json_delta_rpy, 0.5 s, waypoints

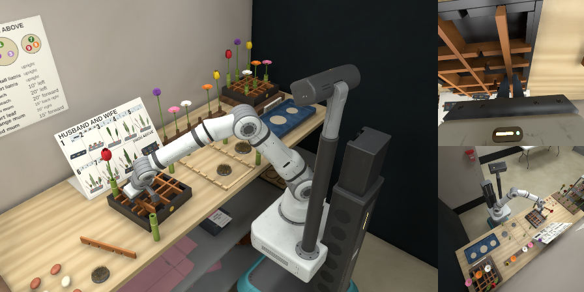R 505 490 76, 46 4 -89, -8 100 0, 7. Base. Camera -425 988 1034, 56 -59 -58, -74 -67 -2

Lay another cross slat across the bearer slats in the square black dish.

{"arm": {"position": {"x": 1.7, "y": -2.0, "z": -12.4}, "rotation": {"roll": 0.6, "pitch": 0.1, "yaw": -0.1}, "grip": 0.00}, "base": {"forward": -0.1, "left": 0.0, "turn_left": 0.0}}
